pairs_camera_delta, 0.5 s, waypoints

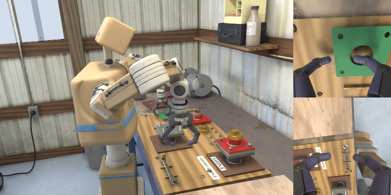R 134 187 988, 7 95 32, -100 7 0, 48, tips 0 -33 130, 0 32 130. L 113 131 1840, 7 95 31, 98 -13 17, 48, tips 0 33 130, 0 -32 130. Base. Camera 740, -7 -95 -32

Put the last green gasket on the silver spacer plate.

R: position x=+0 y=+1 z=-1 grip=+1 thumb thumb_x=+0 thumb_y=-1 thumb_z=+1 index index_x=+0 index_y=+0 index_z=+0 | L: position x=+1 y=+6 z=+2 rotation rx=+0.2 ry=+0.4 rz=+0.3 grip=-1 thumb thumb_x=+0 thumb_y=-2 thumb_z=+0 index index_x=+0 index_y=+3 index_z=+0 | base forward=+0 left=-1 turn_left=+0.0
